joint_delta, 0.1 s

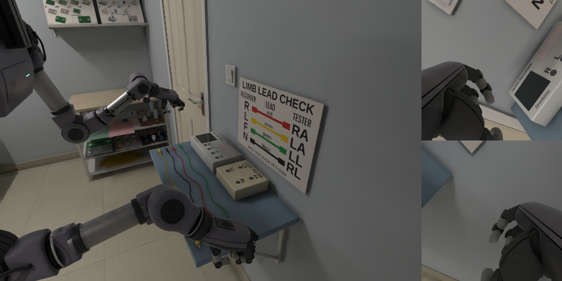R joints -8 17 106 -9 -55 19, 462 -418 958, 12 -24 -96, 97 -18 17, 22, tips 15 21 108, 23 71 110, 5 44 74, -11 40 66, -27 37 59. L joints 8 7 114 0 -71 -15, 538 329 1070, 25 26 -93, -96 22 -19, 21, tips 15 -21 109, 23 -70 110, 5 -44 74, -11 -40 66, -27 -37 60. Torso joints 605. Base. Camera 284 -693 1435, 35 82 -46, 91 -41 -3

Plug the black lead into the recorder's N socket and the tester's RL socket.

R496451504463539408490t501508498i499486495m500500498r500500498l500501498 L464481493467571448489t501490497i499514495m500500497r500500497l500500498
